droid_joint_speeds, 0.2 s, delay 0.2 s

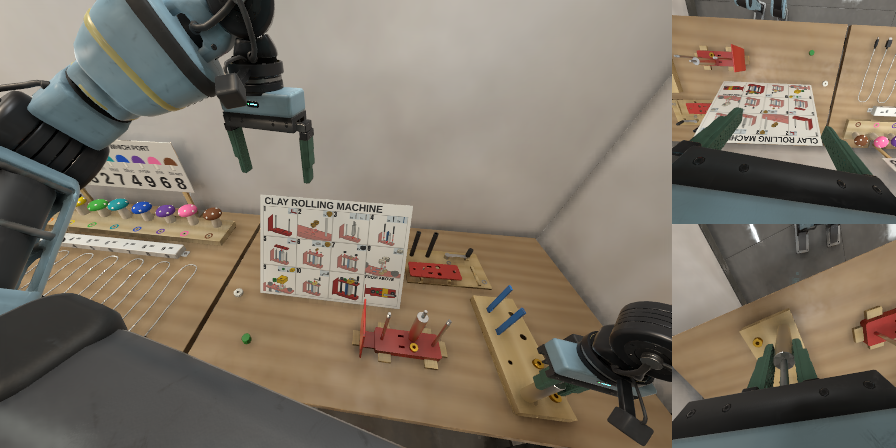R joints 86 68 -87 122 -104 80 -128, 376 -319 114, 1 1 -100, -4 100 1, 24. L joints 121 44 -73 99 -73 115 -119, 440 235 434, 0 0 -100, 0 100 0, 110. Torso joints 485. Base. Camera 137 26 616, 72 24 -65, 31 -95 0

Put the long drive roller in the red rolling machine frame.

[0.23, -0.29, 0.17, 0.12, 0.24, 0.34, 0.28, 0.87, 0.00, 0.00, 0.00, -0.01, 0.00, 0.00, -0.01, 0.00, 0.000, 0.000, 0.000, 0.00]
